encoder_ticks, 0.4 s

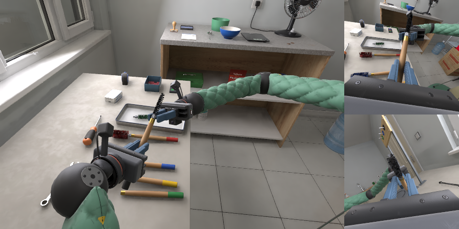R joints 59 55 -64 112 21 13 72, 802 -122 236, 45 86 24, 88 -37 -30, 24. L joints 70 33 -63 91 -53 61 -58, 820 -35 200, -17 -91 -37, -98 19 0, 16. Torso joints 500. Camera 680 308 577, 14 -79 -59, -98 -20 4
2716,2678,1325,3323,2292,2201,2869,24,2842,2428,1333,3084,1442,2739,1394,16,500

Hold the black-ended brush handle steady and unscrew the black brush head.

2602,2621,1506,3457,2317,1710,3067,24,2842,2427,1333,3083,1443,2739,1393,0,500
